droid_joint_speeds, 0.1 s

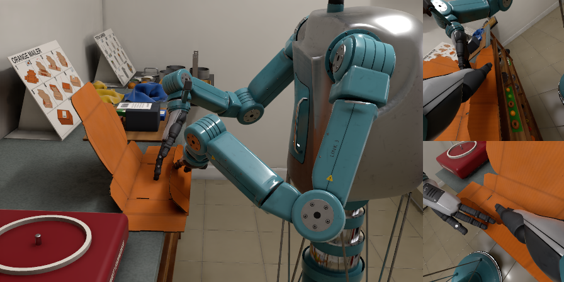R joints 41 15 -34 100 61 -96 47, 408 -17 863, -66 41 -63, 75 37 -55, 30, tips 55 104 74, 27 143 97, 5 155 100. L joints 21 28 -24 121 53 -82 -29, 399 116 821, 2 -3 -100, -35 94 -4, 31, tips 56 -104 74, 27 -142 100, 5 -158 96. Torso joints 272. Base. Camera 361 1126 1317, 0 -94 -33, -100 -1 4

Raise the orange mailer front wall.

[0.00, 0.00, 0.00, -0.01, 0.00, 0.00, -0.01, 0.70, 0.000, 0.000, 0.000, 0.000, 0.000, 0.000, 0.000, 0.000, 0.000, -0.08, 0.04, 0.05, 0.11, 0.04, 0.04, -0.01, 0.68, 0.000, 0.000, 0.000, 0.000, 0.000, 0.000, -0.015, 0.007, 0.000, 0.000, 0.000, 0.000, 0.00]
